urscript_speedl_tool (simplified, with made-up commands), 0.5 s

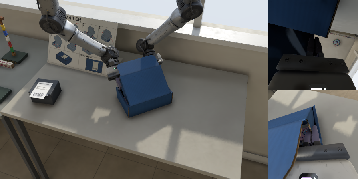R -80 894 972, 34 47 -81, -94 8 -35, 2. L 105 894 1055, 37 48 -80, 88 9 46, 2. Base. Camera 1778, -1 69 73, 100 2 0

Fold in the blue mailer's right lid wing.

right: speedl(in_tool([-0.001, 0.001, 0.001, 0.00, 0.01, 0.01]), a=5)
right: rq_move(255)
left: speedl(in_tool([0.001, 0.001, -0.001, 0.00, 0.00, 0.00]), a=5)
left: rq_move(255)
set_base([0.000, 0.000, 0.000])
